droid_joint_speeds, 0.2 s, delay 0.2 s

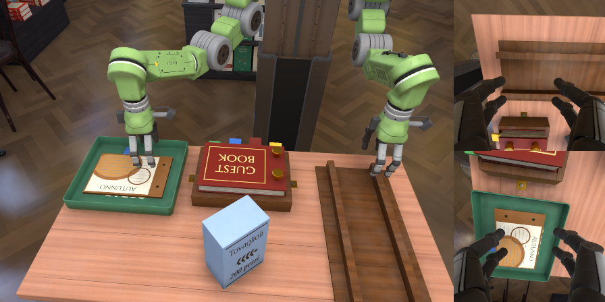R joints 28 -6 70 48 121 147 82, 477 -408 985, 0 0 -100, 98 19 0, 79, tips 19 -48 147, 18 48 146, -18 48 146, -18 -48 146. L joints 1 -33 84 64 64 -152 -115, 435 203 984, 0 0 -100, 100 4 0, 79, tips 18 48 146, 18 -48 146, -18 -48 147, -18 48 146. Torso joints 776. Base. Camera 1095 -113 1609, -71 -9 -69, -12 99 0

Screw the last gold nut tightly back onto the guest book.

done
